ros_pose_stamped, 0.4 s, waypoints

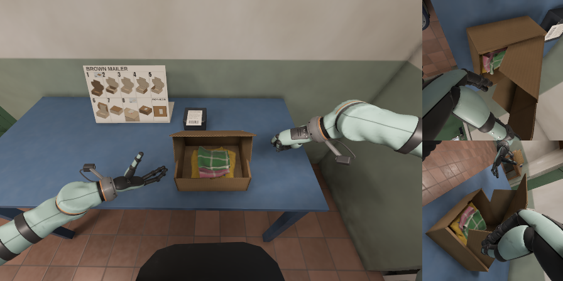R 399 -222 277, 30 0 -95, 13 99 4, 0, tips 12 34 104, 18 41 105, 3 41 105. L 371 165 257, 58 -71 39, -6 44 90, 81, tips 13 11 103, 18 -89 104, 3 -90 105. Base. Head -2 49. Camera 80 -2 702, 64 -2 -77, -3 -100 0
right_pose: {position: {x: 0.3993, y: -0.2219, z: 0.2765}, orientation: {x: 0.068, y: 0.986, z: 0.010, w: 0.153}}
right_gripper: {position: 0.0000}
right_thumb: {thumb_x: 0.0123, thumb_y: 0.0336, thumb_z: 0.1044}
right_index: {index_x: 0.0175, index_y: 0.0415, index_z: 0.1053}
right_middle: {middle_x: 0.0034, middle_y: 0.0410, middle_z: 0.1049}
left_pose: {position: {x: 0.3709, y: 0.1647, z: 0.2567}, orientation: {x: 0.495, y: 0.247, z: 0.186, w: 0.812}}
left_gripper: {position: 0.0806}
left_thumb: {thumb_x: 0.0131, thumb_y: 0.0107, thumb_z: 0.1032}
left_index: {index_x: 0.0181, index_y: -0.0893, index_z: 0.1042}
left_middle: {middle_x: 0.0032, middle_y: -0.0897, middle_z: 0.1050}
base: {forward: 0.0000, left: 0.0000, turn_left: 0.000}
head: {pan: -0.029, tilt: 0.851}

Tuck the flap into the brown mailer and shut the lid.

right_pose: {position: {x: 0.4058, y: -0.2174, z: 0.3287}, orientation: {x: 0.065, y: 0.994, z: 0.007, w: 0.088}}
right_gripper: {position: 0.0003}
right_thumb: {thumb_x: 0.0132, thumb_y: 0.0374, thumb_z: 0.1032}
right_index: {index_x: 0.0172, index_y: 0.0389, index_z: 0.1047}
right_middle: {middle_x: 0.0035, middle_y: 0.0403, middle_z: 0.1045}
left_pose: {position: {x: 0.3892, y: 0.1637, z: 0.2842}, orientation: {x: 0.582, y: 0.026, z: 0.231, w: 0.779}}
left_thumb: {thumb_x: 0.0133, thumb_y: 0.0108, thumb_z: 0.1033}
left_index: {index_x: 0.0180, index_y: -0.0893, index_z: 0.1045}
left_middle: {middle_x: 0.0033, middle_y: -0.0899, middle_z: 0.1050}
head: {pan: -0.028, tilt: 0.849}
